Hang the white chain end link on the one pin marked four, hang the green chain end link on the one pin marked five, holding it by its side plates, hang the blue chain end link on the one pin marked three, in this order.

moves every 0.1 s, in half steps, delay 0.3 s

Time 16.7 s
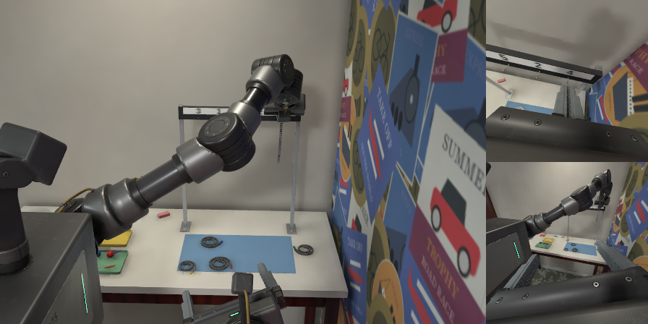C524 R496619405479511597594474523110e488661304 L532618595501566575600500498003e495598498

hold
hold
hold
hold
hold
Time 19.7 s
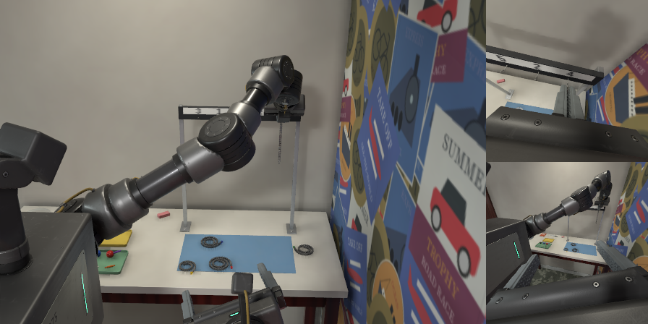C524 R496619405479511597594474523110e488661304 L532619596501566575600500498003e495599499

hold
hold
hold
L499500503
L499502506
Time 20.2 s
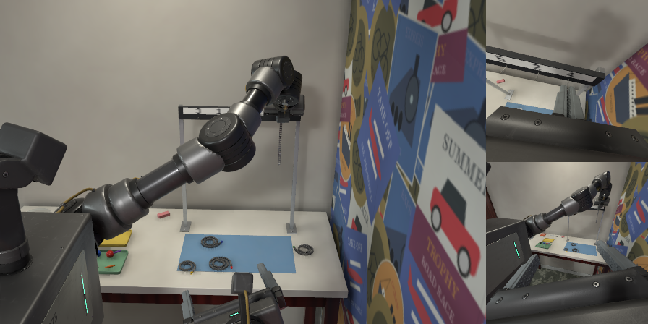C524 R496619405479511597594474523110e488661304 L532619597501566575600500498003e495599499

L499504510
L499504510
L501504509504502499500
L502504506507502500500
L501504504513500501500
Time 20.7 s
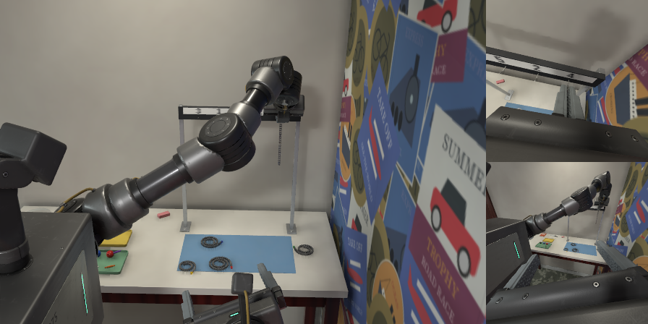C524 R496619405479511597594474523110e488661304 L532620598501566575600500498003e495599500

L500504507514500500500
L500502507517500501500
L499500506516500499500
L499500503
hold
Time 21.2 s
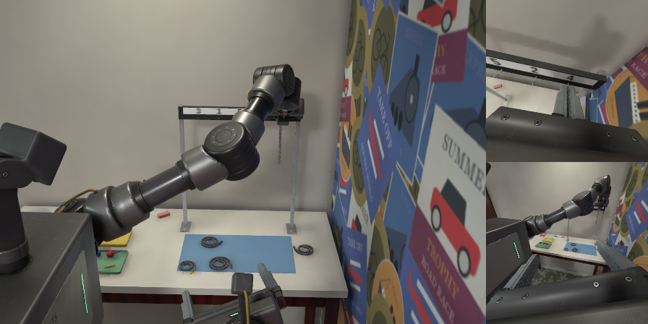C524 R496619405479511597594474523110e488661304 L532621600502560580600500497003e498604497

hold
hold
hold
hold
hold
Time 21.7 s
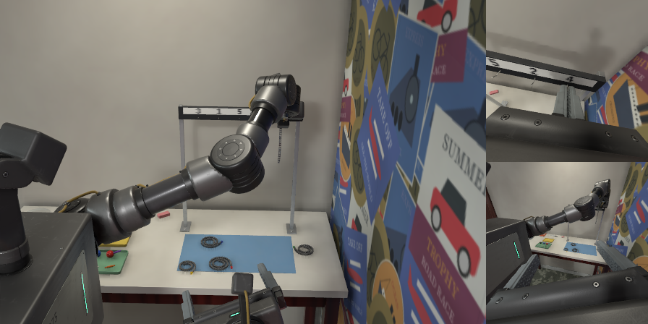C524 R496619405479511597594474523110e488661304 L532621601502554584600500497003e501609494

L498500501500500500530
hold
hold
hold
hold
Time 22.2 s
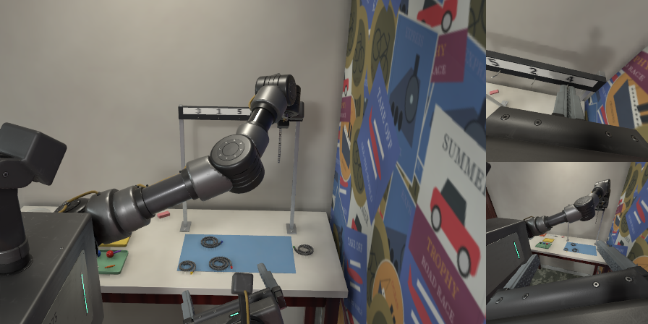C524 R496619405479511597594474523110e488661304 L533621601502554584600500497003e501609494

hold
hold
hold
hold
hold
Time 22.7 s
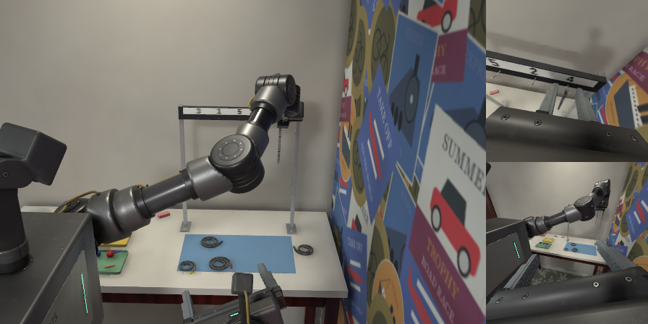C524 R496619405479511597594474523110e488661304 L532621601502554584600500497033e501609494

hold
hold
hold
hold
hold
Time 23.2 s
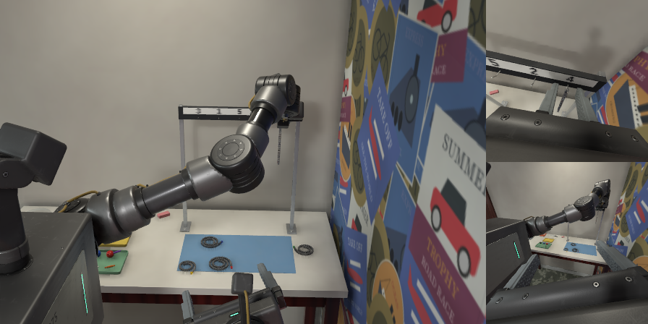C524 R496619405479511597594474523110e488661304 L532621601502554584600500497033e501609494

hold
hold
L499496481
L499494462500500500507
L503506443496498501500
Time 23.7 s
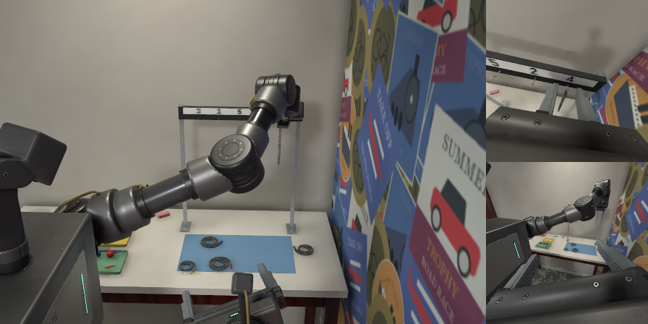C524 R496619405479511597594474523110e488661304 L532621601502554584600500497033e501609494

L507528438490498499520
L513568455480496499500
L517600479472496497506
L520618494469494497500
L520620494469494497500
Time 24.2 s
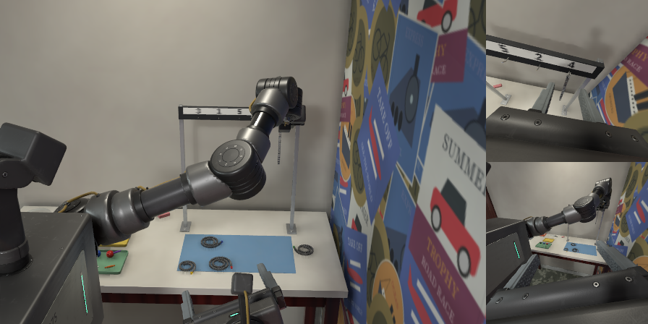C524 R496619405479511597594474523110e488661304 L533623591502557582600500498054e501610486

L518618491470494498500
L519616489467494498500
L521616491467494498500
L519616492467494498500
L519618489470494498500
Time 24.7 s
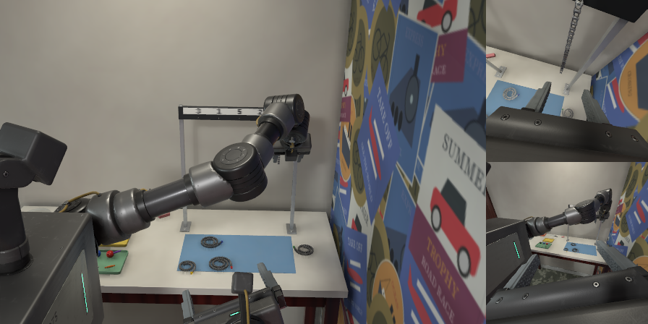C524 R496619405479511597594474523110e488661304 L538653587499577564600498504060e502614495

L519614489470494498500
L519614489470494498500
L519614492470494498500
L514608496477494498500
L509596496484496498500
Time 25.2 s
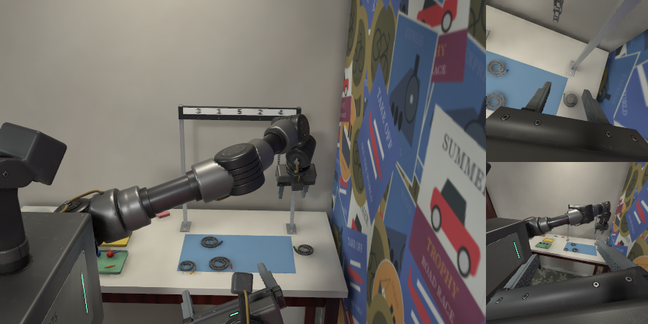C524 R496619405479511597594474523110e488661304 L543682584497591541599499510060e501621513

L505572497
L502550496
L502524499
hold
hold
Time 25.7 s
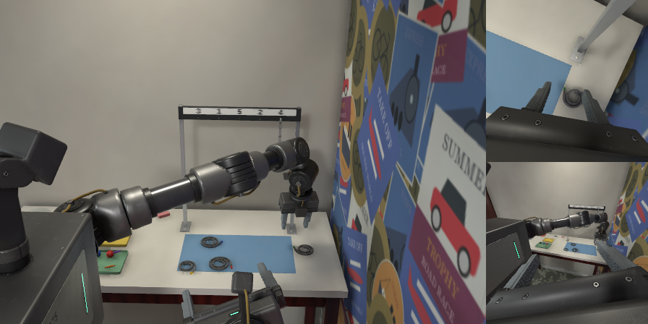C524 R496619405479511597594474523110e488661304 L546704583496596528599500514060e499631525

hold
hold
hold
L498510501494496499460e489512527
L497520502489492498460
L493530504481488496460
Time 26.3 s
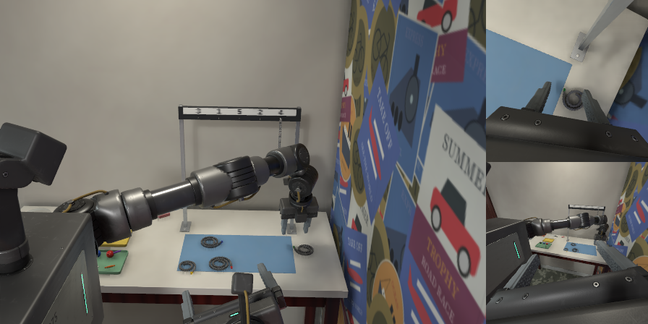C524 R496619405479511597594474523110e488661304 L546707583496596528599500514060e499633524

L495534503478486496462
L496534505479486494500
L498530501485490496500
L500524500492494498500
L501522497497498499500
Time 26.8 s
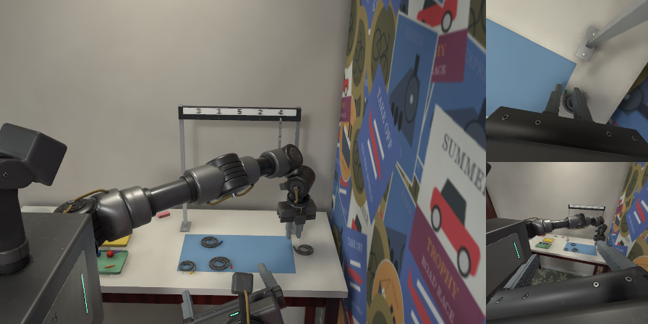C524 R496619405479511597594474523110e488661304 L545714584496599515598500522014e493637537

L501520494
L502516492
hold
hold
hold
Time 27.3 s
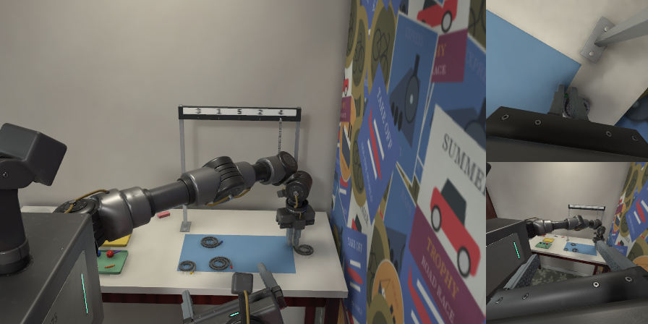C524 R496619405479511597594474523110e488661304 L545720583497599510597500525012e490642541

L500504500
L500506500
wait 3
L501504497
L502502496
L503500493
L504498492e503502501
L503498493e498504501
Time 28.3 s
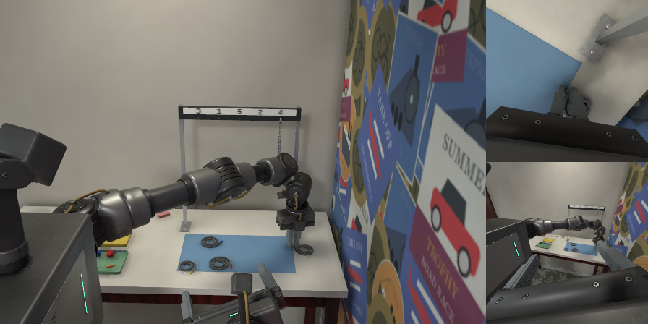C524 R496619405479511597594474523110e488661304 L545720583497599510597500526012e491642541

L499500498503500501488e501504497
L496502505515500504500e520496469
L497500507526500507500
L499498506523500506500
hold
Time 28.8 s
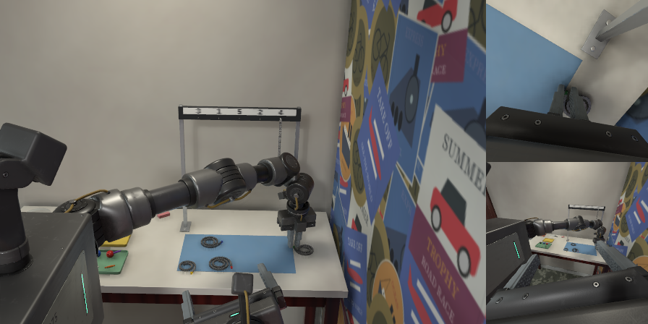C524 R496619405479511597594474523110e488661304 L545720582497599513597500525011e492642538

hold
hold
hold
hold
hold
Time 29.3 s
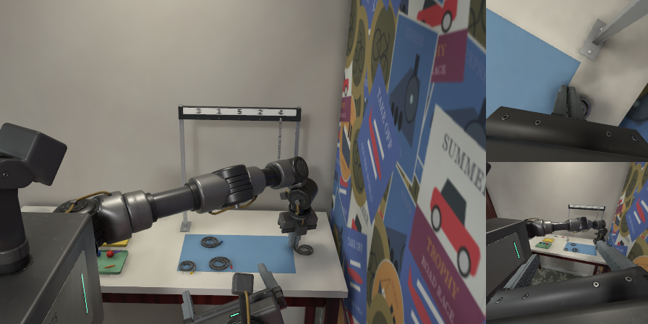C524 R496619405479511597594474523110e488661304 L545720583494597523597500525005e496642531

hold
L500484500
L500466500
L500444493
L499438484
L501446476
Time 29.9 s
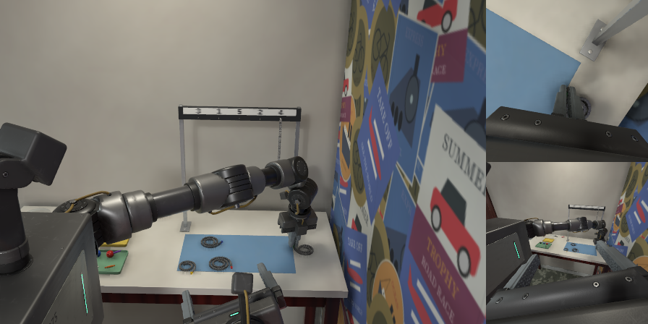C524 R496619405479511597594474523110e488661304 L545719583494597523597500525005e496641531

L498466472
L499484481
hold
hold
hold
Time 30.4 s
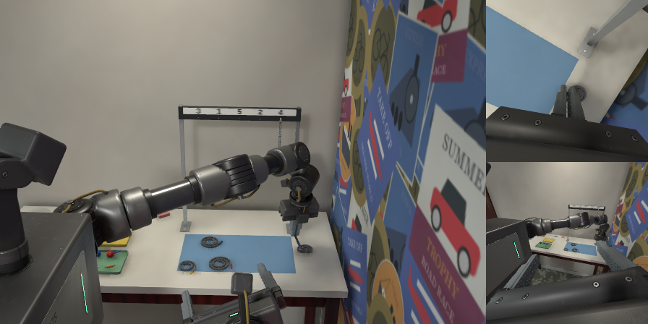C524 R496619405479511597594474523110e488661304 L545707579494597523597500525005e499632525

hold
hold
R500494500 L499494498
R500484500e500486500 L499486498e501480497
R498472501e500472500 L500472500e501468497
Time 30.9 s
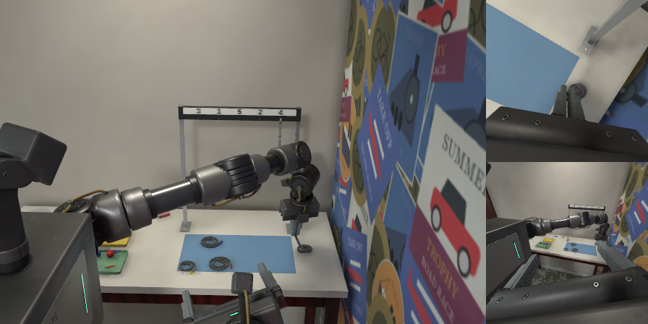C524 R496619405479511597594474523110e488661304 L545706578494597523597500525005e499631524

R497462499e499462498 L500460500e500458500
R497454499e500456500 L498452501e500454500
R500444500e503446501 L500442500e498446501
R500446500e503448501 L500444500e498448501
R500454500e500454500 L500454500e498456501
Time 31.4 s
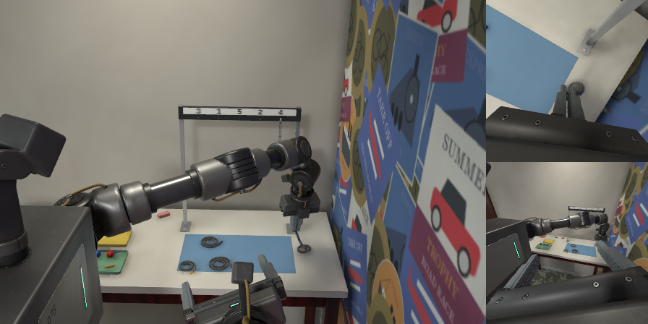C524 R496614405479511597594474523110e488656304 L545701578494597523597500525005e499626523

R500456500e500458500 L500458500e500458500
R500460500e500460500 L500460500e500460500
R500460500e500460500 L499458498e500460500
R499458498e500458500 L499458498e500458500
R499456498e500458500 L500458500e500456500
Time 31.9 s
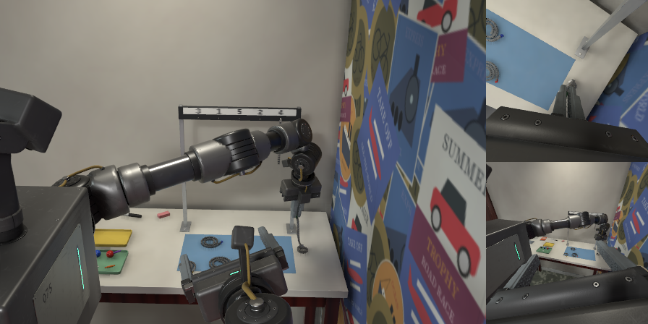C524 R496602405479511597594474523110e488644304 L545689578494597523597500525005e499614523

R500458500e500460500 L500458500e500458500
R500460500e500460500 L500458500e500460500
R500462500e500462500 L500460500e500460500
R500458500e500458500 L500458500e500458500
R500458500e500458500 L500458500e500458500
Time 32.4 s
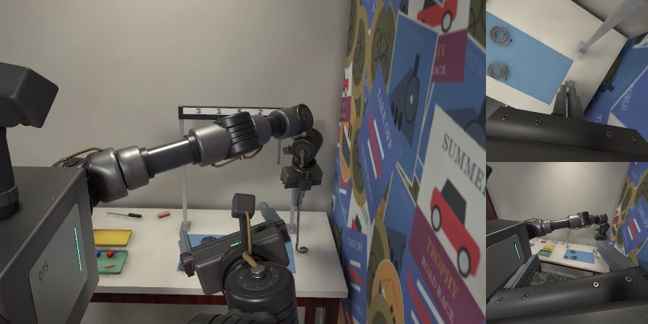C524 R496591405479511597594474523110e488633304 L545678578494597523597500525005e499603523

R498458501e500458500 L499458498e500460500
R497460499e500460500 L499460498e500460500
R499458498e500458500 L500458500e500458500
R500458500e500458500 L498458501e498456501
R500458500e500460500 L498458501e498458501
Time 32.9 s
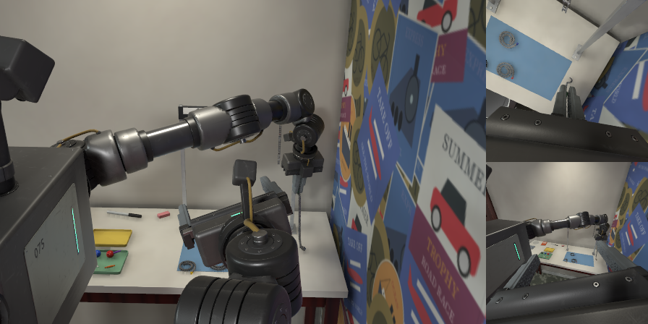C524 R496581405479511597594474523110e488623304 L545668578494597523597500525005e499593523

R500460500e500462500 L500460500e500460500
R500464500e499464498 L500464500e500464500
R500472500e497470499 L500470500e502468499
R499482498e496478498 L499480498e500476500
hold
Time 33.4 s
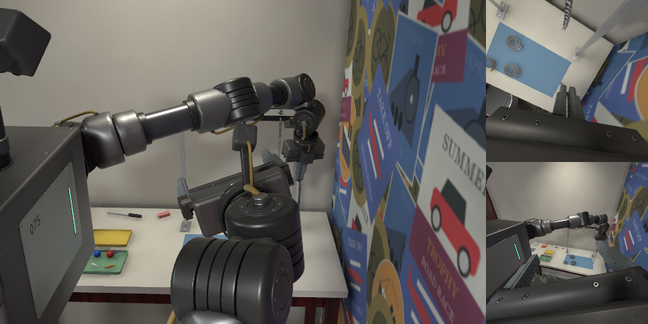C524 R496571405479511597594474523110e488613304 L545658578494597523597500525005e499583523

R500498500
L500500500
hold
hold
hold
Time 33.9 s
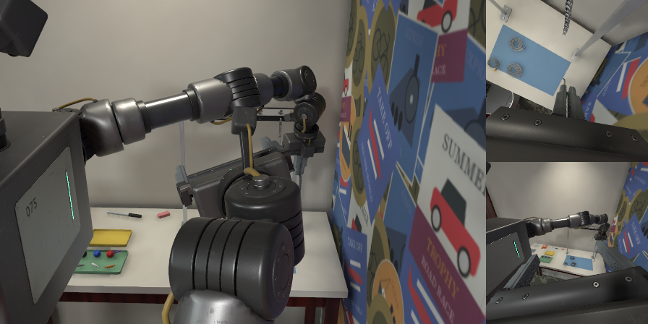C524 R496567405479511597594474523110e488609304 L545654578494597523597500525005e499578523

hold
hold
hold
hold
hold
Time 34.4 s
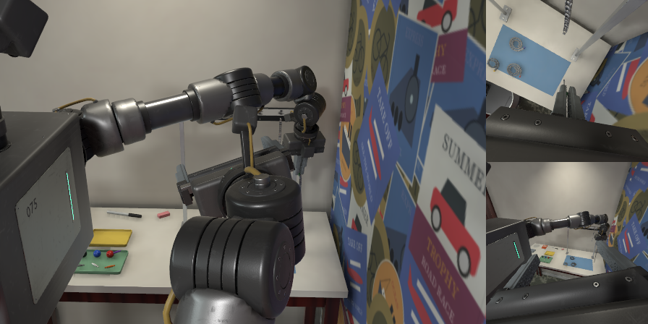C524 R496567405479511597594474523110e488609304 L545654578494597523597500525005e499578523

hold
hold
hold
hold
hold
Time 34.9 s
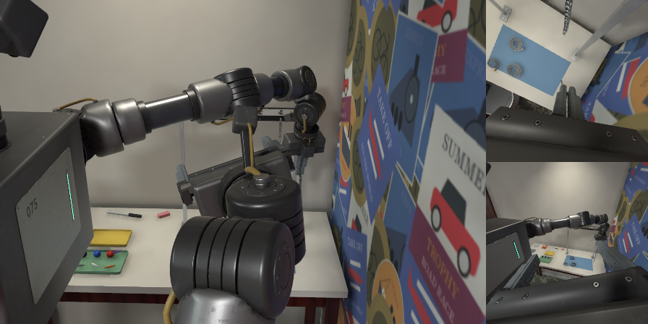C524 R496567405479511597594474523110e488609304 L545654578494597523597500525005e499578523

hold
hold
hold
hold
hold
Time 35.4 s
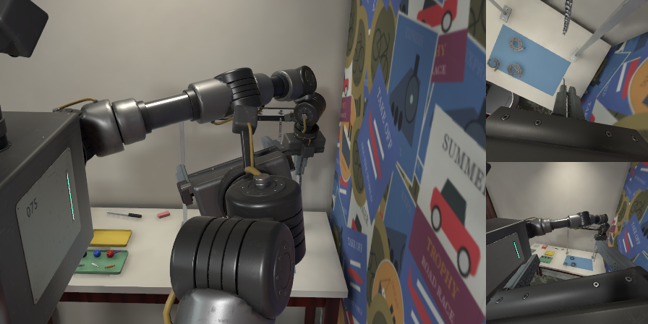C524 R496567405479511597594474523110e488609304 L545654578494597523597500525005e499578523

hold
hold
R502508513501502497490 L497486492498502497500
R507520529499504496467 L495472482494504492500
R513534552500504493500 L493456464487508484500
R518544567499506488460 L490446449484510480500
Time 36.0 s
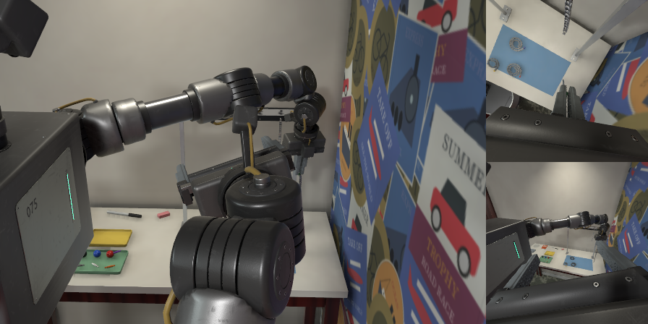C524 R496567405479511597594474523110e488609304 L545654578494597523597500525005e499578523

R521552582498508487460 L487444437482512473500e501424430
R523558588498510487460 L481450428481514472500e492418431
R523560593498512487460 L477460422482516469500e486420440
R523560593500512486460 L473468417483516471500e482430447
R525560591499510484461 L472476415483516471500e476430461
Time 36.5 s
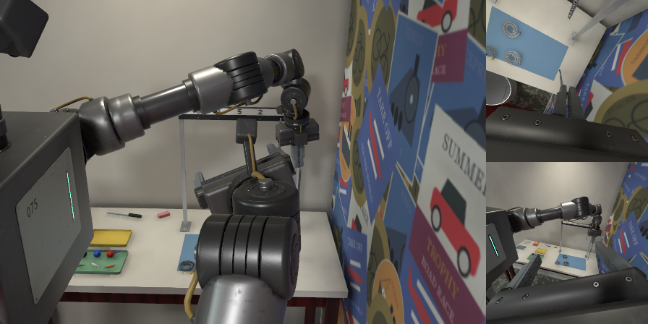C524 R501578423486514598592466518089e493613315 L542641565515598510597483517005e501562506

R526564593497510485500 L472482411483516471500e474438469
R526560593497512485500 L470484412484516470500e474444479
R525562594497512485500 L470486412484516470500e468446492
R526560593497510485500 L470486412486518468500e468450502
R526562593497510485500 L470486412486518468500e465452519
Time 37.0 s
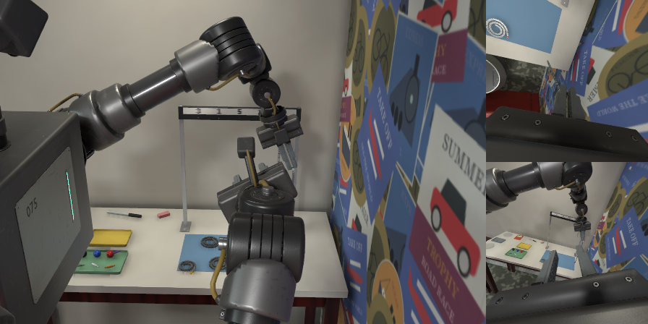C524 R507592444495516599589455512036e497619328 L536635545539592494592462508005e496548497

R526560593497512485500 L470488419487516470500e465456531
R525562591496512486500 L474488428488514475500e470468537
R525560591496510486500 L479492444489510481500e477480534
R527562590496510486500 L487494463493508486500e482486531
R528560592496510486500 L494496480e489492519
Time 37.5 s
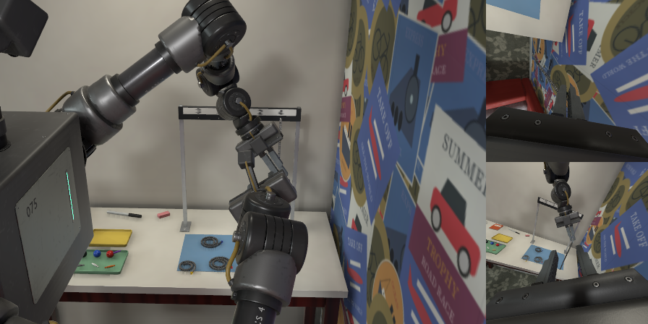C524 R513607467506518598583445506036e498627347 L529632524560577478579439502005e488536498

R527560590496510486500 L497498492
R523552585497508488500
R520542576498508489500e497488557
R516530571e506466549
R515520565e510454544
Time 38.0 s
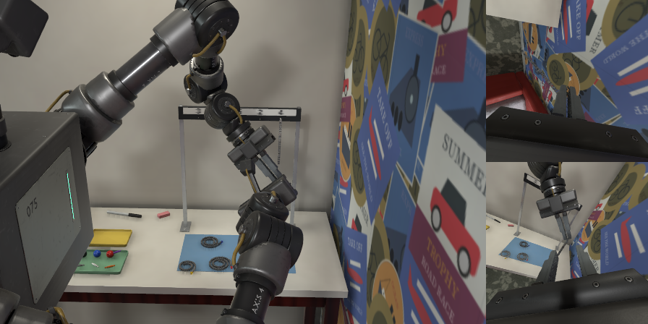C524 R520622490515521597576436503036e496632366 L526631517565571472574433501005e485532503

R512514554e508456540
R509510539e507464532
R506504523
hold
hold
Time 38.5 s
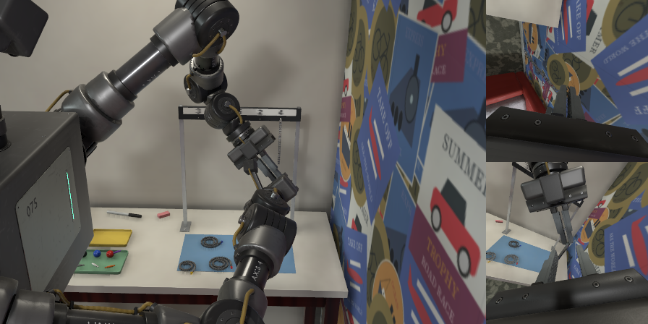C524 R524629507518522596574433501036e497624380 L526631518565571472574433501005e485532503

hold
hold
hold
hold
hold
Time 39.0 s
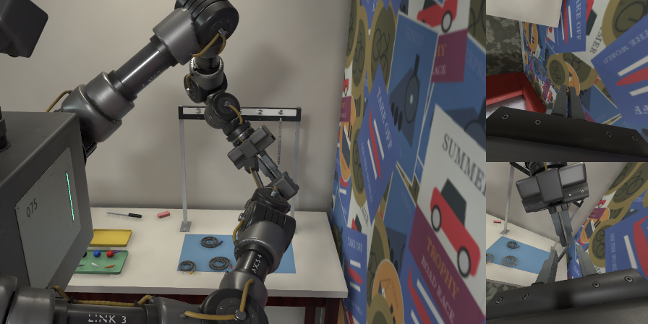C524 R524629508518521596574433501036e497623381 L526631517565571472574433501005e485532503

hold
hold
hold
hold
hold
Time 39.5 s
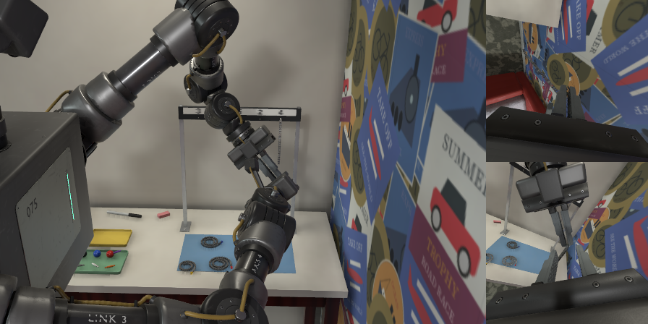C524 R524629508518521596574433501036e497623381 L526631517565571472574433501005e485532503

hold
hold
hold
hold
R501502509
